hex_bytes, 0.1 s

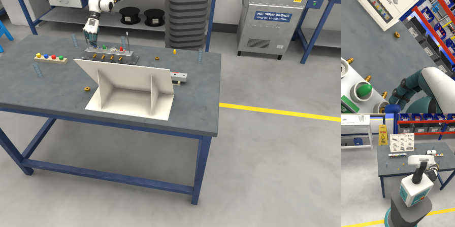R -460 715 1311, -16 99 -3, -8 -5 -100, 10, tips 15 34 124, 24 59 126, 7 58 125, -10 43 56, -22 42 51. Base. Camera 1663, 1 71 70, 100 -1 0

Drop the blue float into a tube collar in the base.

8078008078137E580AFFF800800800800800800800800800800800800800800800800800800
